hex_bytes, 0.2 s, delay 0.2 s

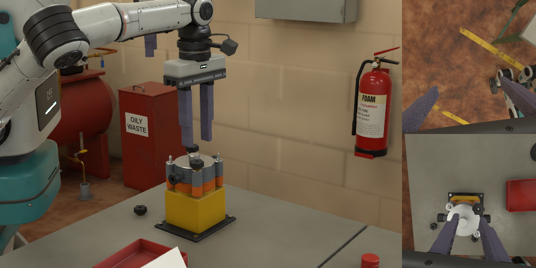R -14 366 1144, 1 100 0, -72 1 -69, 42. L -154 276 1742, 0 100 0, 1 0 -100, 128. Camera 572, 0 30 95, 100 2 0

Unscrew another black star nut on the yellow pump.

8298199008037FB910ABD800800800800800800000
